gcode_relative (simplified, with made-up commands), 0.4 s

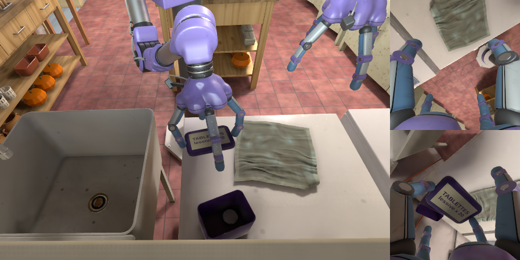R 694 -358 164, 28 -6 -96, 38 92 6, 125, tips 0 -75 179, 116 0 177, 1 70 179, -116 0 177. L 737 18 283, 0 0 -100, -36 -93 0, 195, tips 0 110 179, 110 0 179, 0 -110 179, -110 0 179. Camera 994 -575 643, -55 32 -77, 54 84 -4

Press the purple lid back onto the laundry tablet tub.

T1 G91 G1 X65.2 Y-32.5 Z-0.6 A-3.0 B-4.1 C5.3 S110.7
T1 M100 (middle) -1.2 -1.0 -0.7
